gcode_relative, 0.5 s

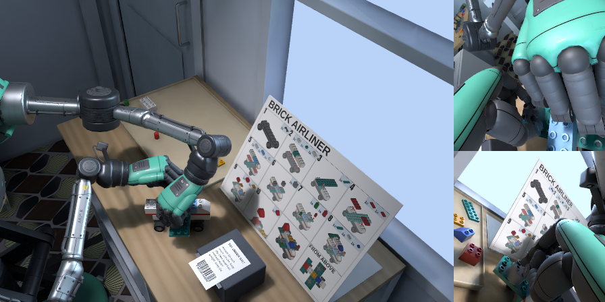R 539 87 926, 57 4 -82, 80 19 57, 0, tips 21 44 80, 17 48 125, 6 44 75, -10 40 66, -22 39 60. L 536 -9 911, 0 1 -100, 86 51 0, 15, tips 15 -26 124, 15 -67 125, 7 -45 62, -10 -43 56, -22 -42 51. Base. Camera 622 -628 1717, 4 72 -69, 100 -6 0

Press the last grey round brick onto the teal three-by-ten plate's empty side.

T1 G91 G1 X0.0 Y-0.7 Z-3.9
T2 G91 G1 X0.4 Y0.7 Z-1.0 A0.0 B0.0 C0.0 S0.2
